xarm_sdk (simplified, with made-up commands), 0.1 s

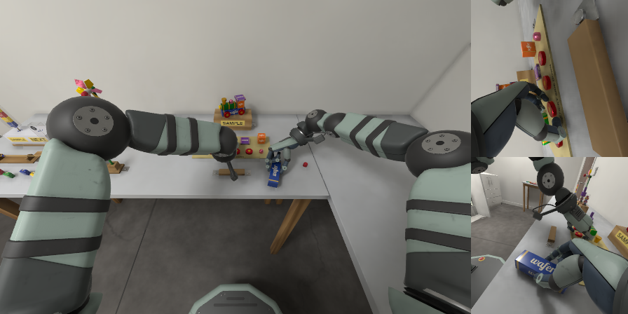R 496 -133 24, -58 16 -80, 25 97 1, 16, tips 14 19 104, 13 57 105, 5 38 53, -9 36 47. L 597 44 5, 39 48 -79, -77 63 1, 23, tips 13 -15 90, 13 -64 91, 6 -37 62, -8 -33 55. Base. Head 0 47. Camera 133 -1 473, 68 0 -73, 0 -100 0
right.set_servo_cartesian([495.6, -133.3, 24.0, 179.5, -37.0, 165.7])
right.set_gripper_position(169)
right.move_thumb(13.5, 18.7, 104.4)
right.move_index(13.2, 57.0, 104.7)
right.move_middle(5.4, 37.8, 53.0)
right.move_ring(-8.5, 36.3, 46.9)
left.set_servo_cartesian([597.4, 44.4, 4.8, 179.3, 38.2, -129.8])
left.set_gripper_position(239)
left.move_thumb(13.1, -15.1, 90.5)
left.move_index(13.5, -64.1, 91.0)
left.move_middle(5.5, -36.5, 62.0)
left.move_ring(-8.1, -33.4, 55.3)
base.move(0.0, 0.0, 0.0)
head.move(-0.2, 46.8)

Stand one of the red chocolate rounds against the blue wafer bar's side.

right.set_servo_cartesian([495.1, -134.2, 20.0, 179.9, -37.7, 165.0])
right.set_gripper_position(13)
right.move_thumb(13.5, 34.7, 100.4)
right.move_index(14.8, 43.5, 100.9)
right.move_middle(5.4, 37.8, 52.9)
right.move_ring(-8.3, 36.4, 46.7)
left.set_servo_cartesian([598.2, 43.9, 2.0, 179.3, 38.2, -129.8])
left.set_gripper_position(250)
left.move_thumb(13.9, -13.9, 90.4)
left.move_index(13.5, -64.0, 91.8)
left.move_middle(5.5, -36.5, 62.8)
left.move_ring(-8.1, -33.4, 55.1)
